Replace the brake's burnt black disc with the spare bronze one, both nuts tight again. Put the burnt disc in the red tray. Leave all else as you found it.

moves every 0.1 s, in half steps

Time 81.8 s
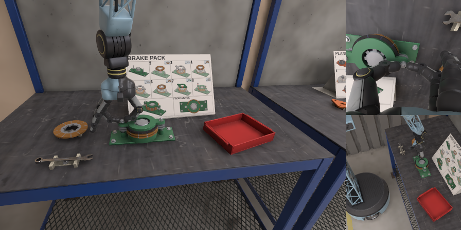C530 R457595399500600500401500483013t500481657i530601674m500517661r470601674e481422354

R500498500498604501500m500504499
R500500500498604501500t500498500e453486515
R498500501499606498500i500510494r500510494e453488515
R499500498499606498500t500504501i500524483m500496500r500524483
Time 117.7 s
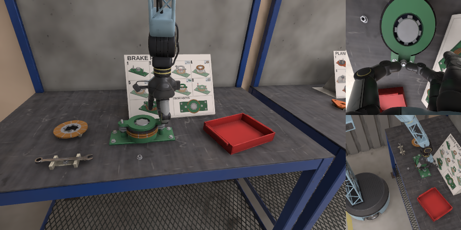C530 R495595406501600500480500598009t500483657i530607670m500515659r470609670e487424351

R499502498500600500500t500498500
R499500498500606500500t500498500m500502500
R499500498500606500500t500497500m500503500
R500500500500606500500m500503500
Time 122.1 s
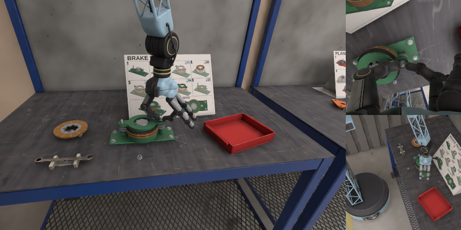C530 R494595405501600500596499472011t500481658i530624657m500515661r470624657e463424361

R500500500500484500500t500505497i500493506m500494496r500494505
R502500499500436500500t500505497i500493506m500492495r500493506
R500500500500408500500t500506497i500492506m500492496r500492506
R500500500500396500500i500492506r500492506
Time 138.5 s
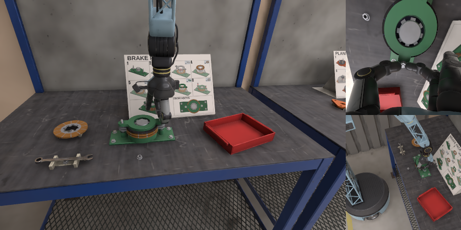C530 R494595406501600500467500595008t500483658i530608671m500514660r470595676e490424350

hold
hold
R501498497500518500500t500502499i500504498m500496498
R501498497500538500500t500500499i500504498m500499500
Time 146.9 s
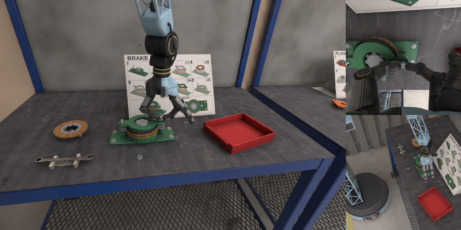C530 R494595406501600500597499523008t500483657i530614665m500514660r470614666e469423359

R500498500500396500500t500505498i500492505m500492496r500492505
R499498498500396500500i500492505r500492505
R499500498500394500500i500492505m500492496r500492505
R500500500500394500500i500492504r500492505
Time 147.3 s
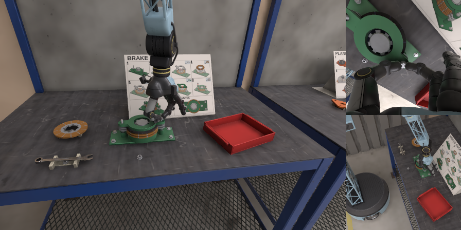C530 R494595406501600500555499583008t500483658i530604672m500514660r470604672e478422355

R502500499498396501500i500491504r500492504
R502500499498398501500
R502498499500404500500e547508478
R502498499500418500500
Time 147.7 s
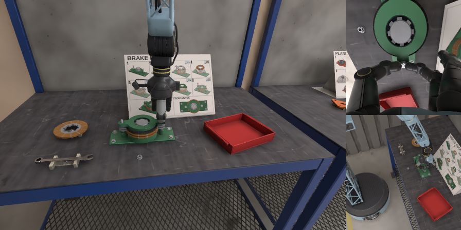C530 R494595406501600500486500599008t500483658i530595675m500514660r470596676e487424351

R502500499500450500500i500499501r500498501
hold
hold
hold
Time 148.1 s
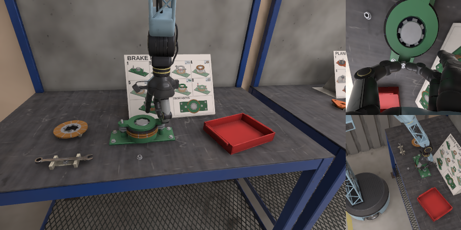C530 R494595406501600500464500593008t500483658i530595676m500514660r470595676e490424350

R502496499
R502492499
R502490499
R502486499
R500500500500500500500
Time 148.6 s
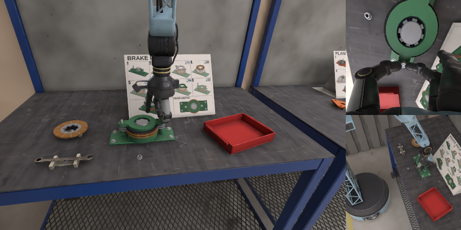C530 R494594406501600500464500593008t500484659i530595676m500515661r470595676e490424350

R500500500
hold
hold
hold
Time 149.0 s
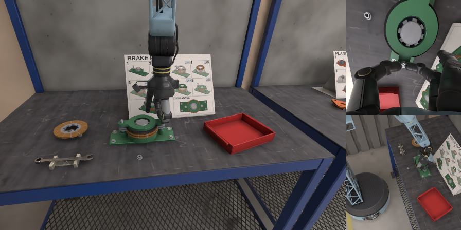C530 R494595406501600500464500593007t500484658i530595676m500514660r470595676e490424350

hold
R502500499
R502502499
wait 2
R499502498500518500500t500503498m500495498
R499502498500538500500t500500501m500499500
R499502498500566500500t500499500m500501500
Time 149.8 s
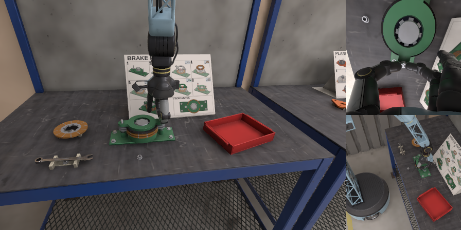C530 R494595406501600500476500597008t500483658i530595676m500515660r470594676e488424351

R500502500500590500500
R500502500500604500500t500498500m500501500
R498502501500606500500
R497502499500606500500t500495500m500504500
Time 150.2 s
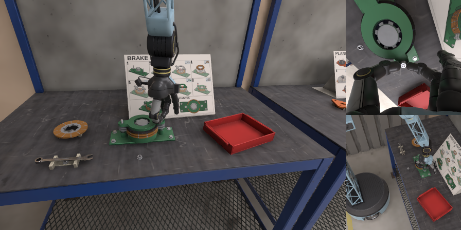C530 R494595406500600500542500591012t500481658i530595676m500517661r470594676e480423355

R497500499500606500500t500495500
R500500500500604500500
R500500500500604500500t500503500i500530481m500497500r500530480
R499500498500604500500t500507500m500495500
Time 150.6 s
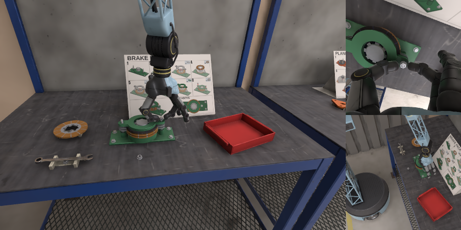C530 R494595405500600500593500538019t500478658i530602673m500520660r470601673e471423358

R497500499500604500500t500506500m500495500e456502516
R498500501499596498500t500505500m500494500
R500500500499578498500t500500499m500497498r500502499
R501500502502532499500t500502497i500498501m500494496r500498502
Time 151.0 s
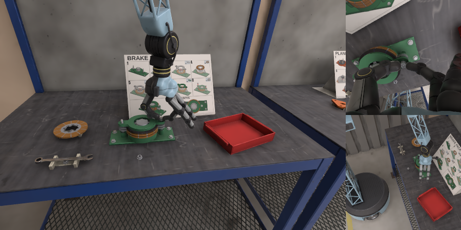C530 R494595406500600500596500472010t500482659i530624658m500516661r470625657e462423361

R500502500500484500500i500495504r500494505
R500500500500436500500t500501499i500494505m500496498r500493506e533496489
R498500501500408500500t500503499i500492506m500496499r500492506
R500500500500396500500i500492506r500492506
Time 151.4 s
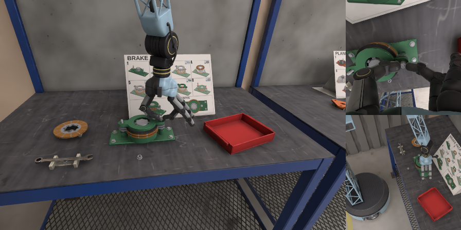C530 R494595405501600500600499504010t500482657i530617663m500515659r470617663e467423360

R500500500500394500500i500493505r500492505
R500500500500394500500t500502499i500494504r500494504
R500500500500394500500t500503499i500495503m500495499r500496503
R499500498500396500500i500495503m500494498r500496503
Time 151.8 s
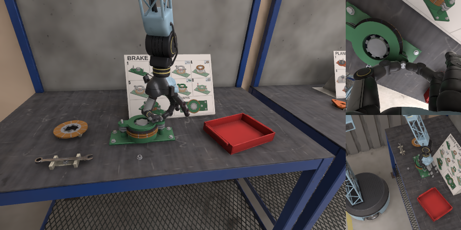C530 R494595406501600500570499572009t500482657i530609669m500515660r470609668e475422356

R499500498500396500500t500504498i500495503m500493497r500495503
R499502498498396501500t500505498i500494504r500494503
R500502500498396501500i500493504m500492496r500494503
R502500499500404500500i500494503m500491496r500493504e549508477
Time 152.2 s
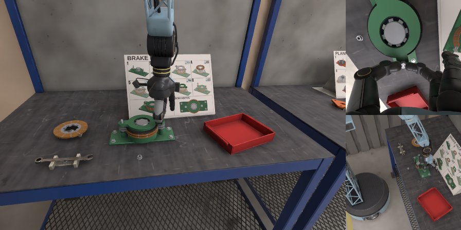C530 R494595406501600500503500600007t500483657i530603673m500514660r470603672e484423353

R502500499500418500500r500493503
R500500500500452500500i500496502r500495503
R500502500500482500500i500496502r500497502
hold
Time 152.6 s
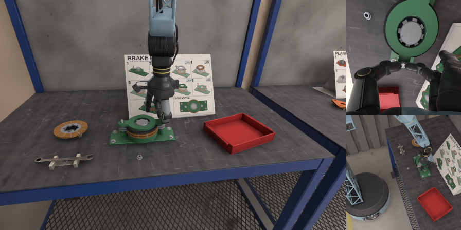C530 R494595406501600500464500593007t500483657i530597675m500514660r470597676e490424350

hold
hold
R500496500
R502492499
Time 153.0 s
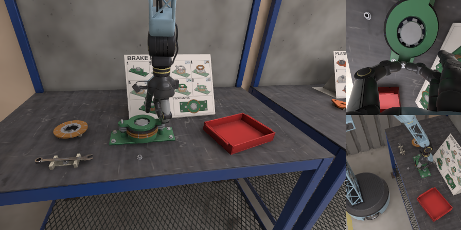C530 R494595406501600500464500593007t500483657i530596676m500514660r470596676e490424350

R502490499
R500488500
R500488500
R499490498
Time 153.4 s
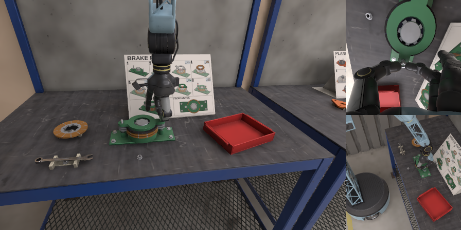C530 R494592406501600500465500594007t500483658i530596676m500514660r470596676e490422349

R499494498
hold
hold
hold
R508484498t500504498i500499500m500493497
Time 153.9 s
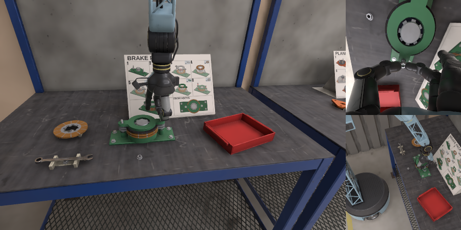C530 R494592406501600500465500594007t500483658i530596676m500514660r470596676e490422349

R523470496501500502500t500503498m500494497
R558472493504500503500t500502499m500495498
R589488491506500503500i500502499m500496498r500501499
R609500489509500504500i500504498r500503498
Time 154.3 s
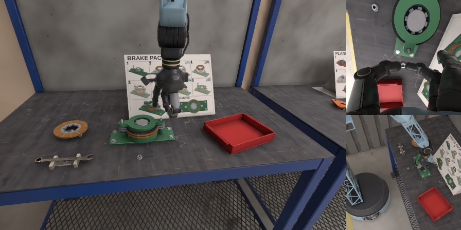C530 R504587404500600502465498594008t500483658i530595676m500514660r470596676e497419343

R613502489509500504500i500506497r500505497
R610500488509500504500t500502499i500506497r500506497
R602504489509500504500i500506497m500497498r500505497
R575522490i500505498r500505498
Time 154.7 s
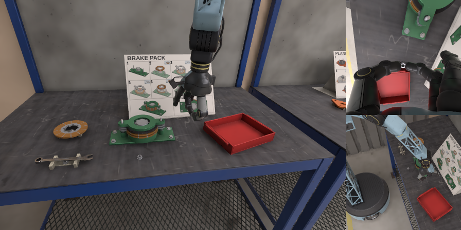C530 R526588402497600508465491593008t500483658i530602673m500514660r470602673e514425332

R545540495i500504498r500504498
R513560499
R503568501
R497572499i500502499r500502499e504564511
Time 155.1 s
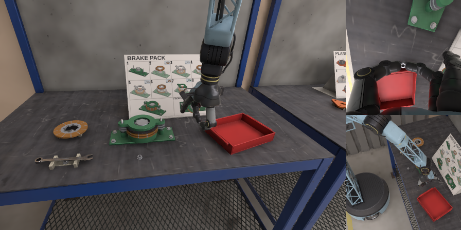C530 R531599402496600509465490593008t500483658i530605671m500514660r470605671e518435331

R499570498
R499558498
R498542501
R500526500
